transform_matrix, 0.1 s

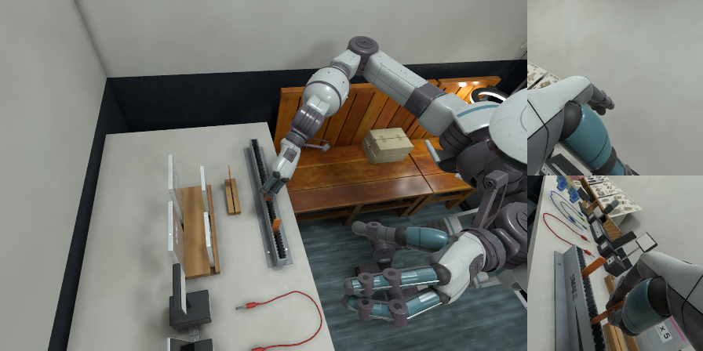R 727 -113 101, 43 19 -89, 35 87 35, 0, tips 20 51 152, 30 65 154, 6 62 153. L 648 241 461, 89 -29 -36, -43 -81 -41, 119, tips 21 14 152, 30 -130 154, 6 -130 154. Base. Camera 831 381 848, -10 -59 -80, -100 6 8
right matrix: -0.834 0.351 0.426 0.727 0.461 0.868 0.186 -0.113 -0.305 0.352 -0.885 0.101; gripper: 0.000; thumb: 0.020 0.051 0.152; index: 0.030 0.065 0.154; middle: 0.006 0.062 0.153
left matrix: 0.176 -0.430 0.886 0.648 -0.517 -0.806 -0.288 0.241 0.837 -0.407 -0.364 0.461; gripper: 0.119; thumb: 0.021 0.014 0.152; index: 0.030 -0.130 0.154; middle: 0.006 -0.130 0.154
base: 0.000 0.000 0.000

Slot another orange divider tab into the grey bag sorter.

right matrix: -0.834 0.351 0.426 0.727 0.461 0.868 0.186 -0.113 -0.304 0.352 -0.885 0.093; thumb: 0.027 0.059 0.149; index: 0.030 0.056 0.150; middle: 0.006 0.059 0.152
